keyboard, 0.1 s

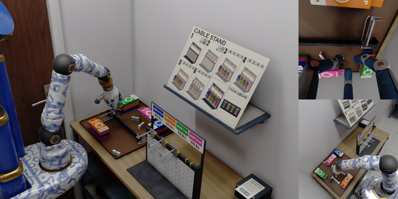R -184 1148 1721, 19 95 24, -20 -20 96, 26, tips 0 -21 147, 18 11 146, -18 11 147. Base. Camera 1290, 0 54 84, 100 0 0

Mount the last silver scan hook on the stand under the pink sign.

> a11 f12 w14 e1 l2 x1
